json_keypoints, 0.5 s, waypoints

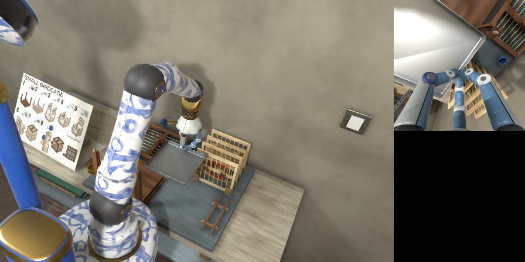R 482 -17 248, -2 0 -100, 100 2 -2, 0, tips 0 -9 145, 4 3 145, -6 3 145. Base. Camera -366 -392 1107, 71 29 -64, 44 -89 9
{"arm": {"points": [483.8, -17.0, 368.1, 471.9, -17.7, 248.3, 491.9, -17.3, 248.0], "thumb": [0.0, -9.0, 145.1], "index": [3.6, 3.5, 145.2], "middle": [-5.7, 3.4, 144.8]}, "base": [0.0, 0.0, 0.000]}

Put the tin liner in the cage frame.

{"arm": {"points": [495.8, 88.1, 412.9, 457.1, 88.3, 294.4, 524.7, 88.3, 291.6], "thumb": [0.0, 22.7, 120.4], "index": [-31.8, -18.6, 103.8], "middle": [30.7, -18.4, 104.2]}}
